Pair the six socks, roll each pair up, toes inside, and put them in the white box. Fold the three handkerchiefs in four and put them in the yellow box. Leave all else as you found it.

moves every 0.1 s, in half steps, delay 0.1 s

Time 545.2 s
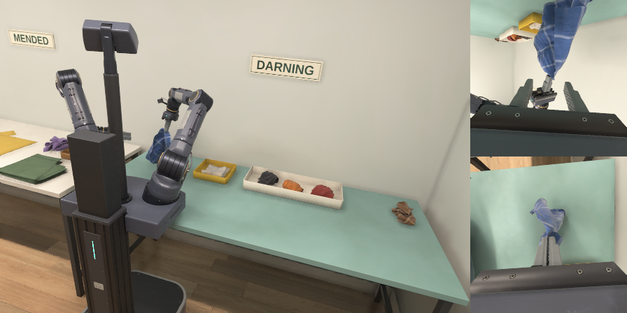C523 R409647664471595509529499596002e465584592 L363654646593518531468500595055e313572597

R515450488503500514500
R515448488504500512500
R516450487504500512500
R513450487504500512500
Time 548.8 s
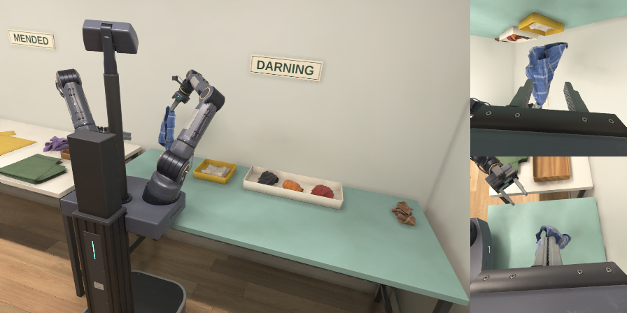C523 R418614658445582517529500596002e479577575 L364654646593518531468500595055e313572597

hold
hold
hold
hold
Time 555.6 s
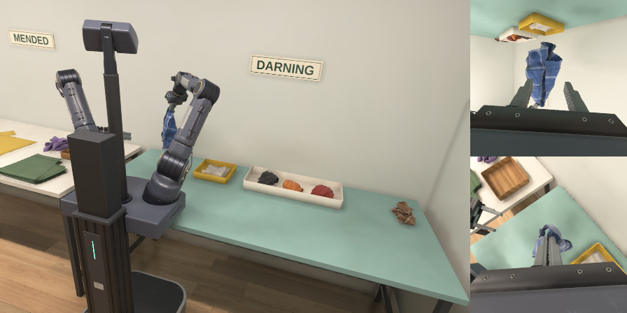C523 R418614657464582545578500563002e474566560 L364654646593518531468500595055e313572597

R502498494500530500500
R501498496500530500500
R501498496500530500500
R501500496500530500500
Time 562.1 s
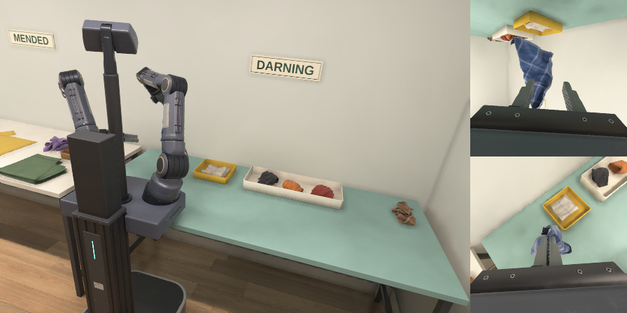C523 R417614653545582535562500421002e439565570 L374658647591518537462500593050e314573600

L545512508500490500500
L544510510499490502500
L543510511499490502500
L542510513502492501500
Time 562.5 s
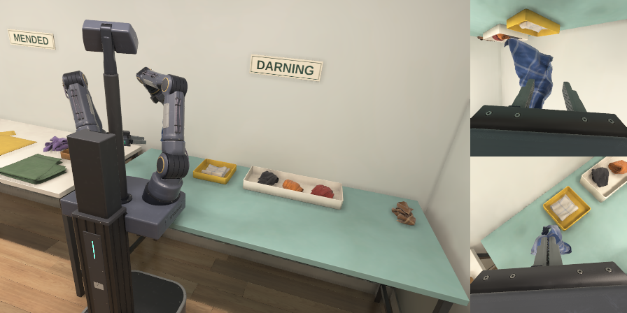C523 R417614653545582535562500421002e439565570 L383660649589519543456501590050e316575605

L543510514500494500500
L542508516
L542506516
L540508519
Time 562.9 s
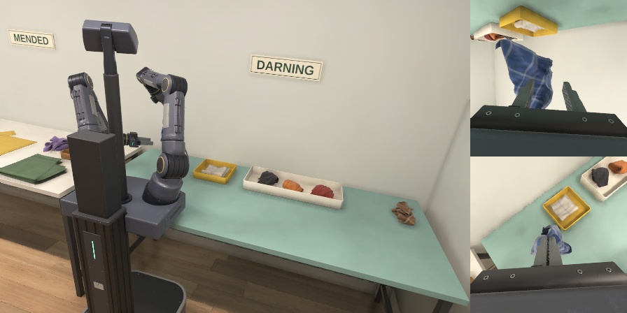C523 R417614653545582535562500421002e439565570 L392663653587519546453501588050e320578611

L537504520
L525502514
hold
hold
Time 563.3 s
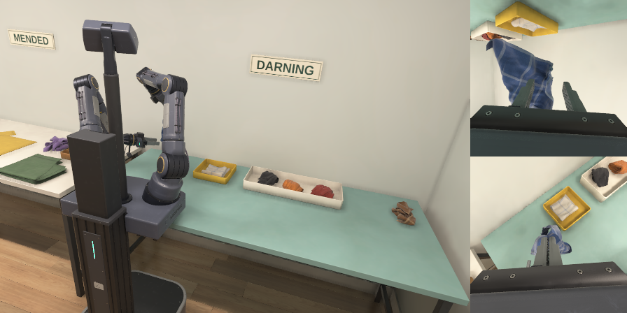C523 R417614653545582535562500421002e439565570 L399664657587519546453501588050e323580615

hold
L511502502
L521506509502500501500
R501500498 L526506512
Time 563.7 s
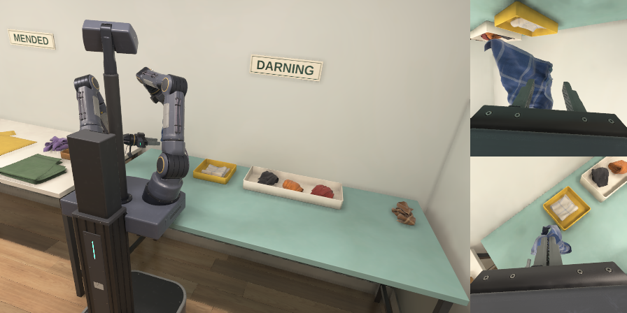C523 R417614653545582535562500421002e439565570 L400665658586519547453501588050e324580616

L527506513
L526506512
L527506510
L525506509
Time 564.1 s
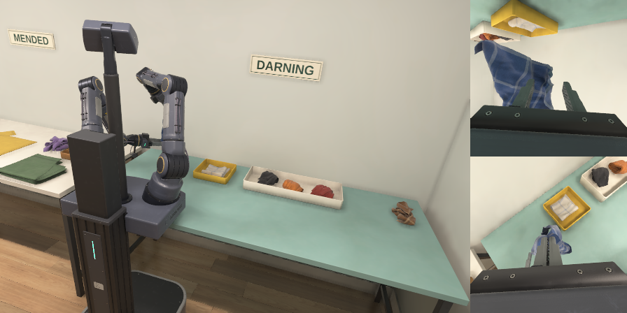C523 R417614653545582535562500421002e438565570 L405666661586519546453500588050e327583620

L524506511502498501500
hold
L507500500
hold
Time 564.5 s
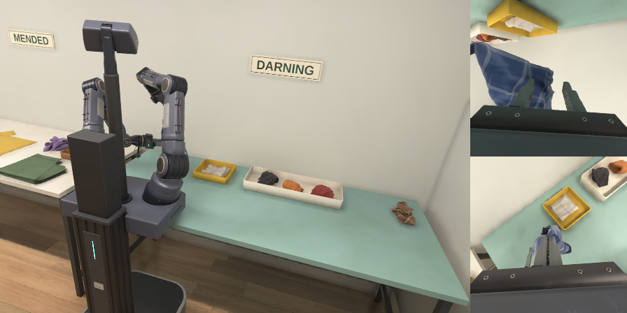C523 R417614653545582535562500421002e438565570 L409667663586519547452499588050e329585622

hold
L501498498500500500462
hold
hold
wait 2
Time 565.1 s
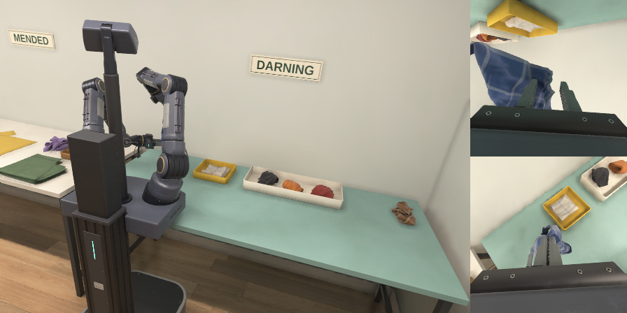C523 R417614653545582535562500421002e438565570 L409667663586519547452499588033e330585622

hold
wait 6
L499498497500500500497
hold
hold
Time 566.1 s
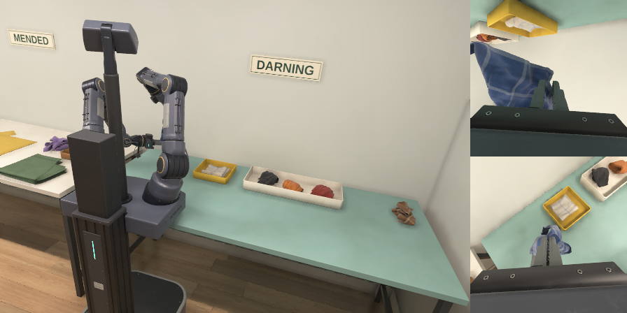C523 R417614653545582535562500421002e438565570 L409667663586519547452500588012e329585622

L502498497500500500497
hold
L502498497500500500497
hold
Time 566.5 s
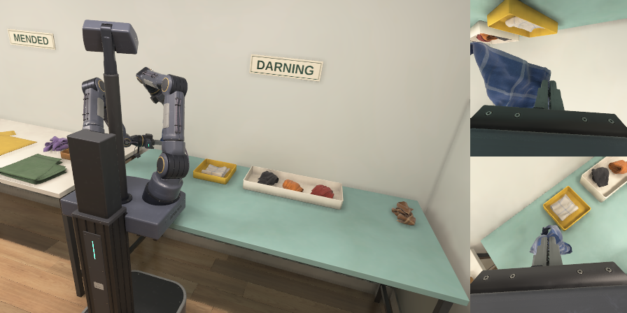C523 R417614653545582535562500421002e438565570 L409667663586519547452500588002e329584622

hold
L501498498500500500506
hold
hold
hold
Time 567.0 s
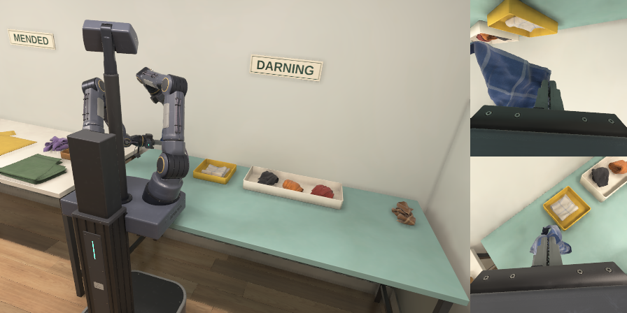C523 R417614653545582535562500421002e438565570 L409667663586519547452500588002e329584622

hold
hold
R503496499497504508500 L492496490499504504500
R505494503493508514500 L485494483497508508500
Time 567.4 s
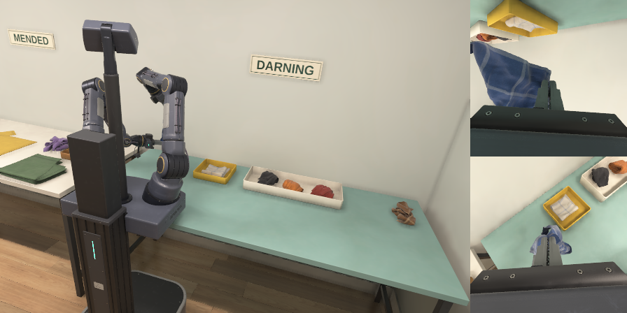C523 R417614653545582535562500421002e438565570 L409667663586519547452500588002e329584622

R507492504491512518500 L480492480496510509500
R505494503490512520500 L480492480496510509500
R506496502488510518500 L480490480496510509500
R504496501489510517500 L479490481496510509500
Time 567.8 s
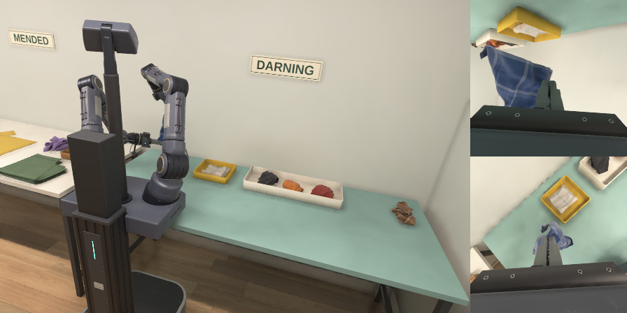C523 R418613655537589527556502417002e440567573 L405666660588525541458499591002e327580617

R504496501491512518500 L478490483498510511500
R503496499491512518500 L478490483498508511500
R503496499491512518500 L479488484496508509500
R503496499490512520500 L478488486495510511500
